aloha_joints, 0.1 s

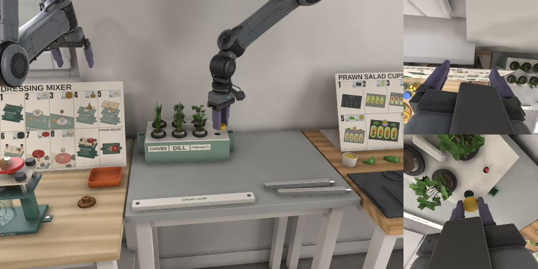R joints 53 43 -110 97 -46 -31 86, 302 -230 130, 0 0 -100, 76 -65 0, 34. L joints -21 6 -7 132 35 -91 -26, 357 270 332, 34 0 -94, 0 -100 0, 94. Torso joints 707. Base. Camera -758 -154 617, 89 -1 -45, 0 -100 1
[-0.369, 0.111, -0.114, 2.307, 0.618, -1.586, -0.462, 1.00, 0.920, 0.757, -1.911, 1.700, -0.797, -0.547, 1.505, 0.36, 0.707, 0.000, 0.000, 0.000]

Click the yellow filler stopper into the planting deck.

[-0.369, 0.108, -0.113, 2.306, 0.618, -1.585, -0.465, 1.00, 0.908, 0.720, -1.907, 1.660, -0.792, -0.543, 1.506, 0.28, 0.707, 0.000, 0.000, 0.000]
